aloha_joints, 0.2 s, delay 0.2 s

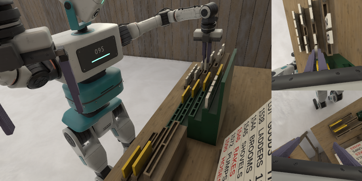R joints 147 57 -115 91 -59 114 -115, 390 -352 401, 0 0 -100, 52 86 0, 128. L joints 113 78 -103 96 90 -101 -65, 414 493 198, -1 10 -99, 99 14 0, 9. Torso joints 353. Base. Camera 740 -437 612, -59 62 -52, 77 63 -13
[1.977, 1.357, -1.802, 1.675, 1.579, -1.770, -1.129, 0.07, 2.572, 0.992, -2.002, 1.592, -1.030, 1.984, -1.999, 1.00, 0.353, 0.000, 0.000, 0.000]

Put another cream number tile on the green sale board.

[2.078, 1.202, -1.795, 1.658, 1.685, -1.861, -0.992, 0.00, 2.572, 0.990, -2.001, 1.589, -1.029, 1.986, -2.000, 1.00, 0.352, 0.000, 0.000, 0.000]
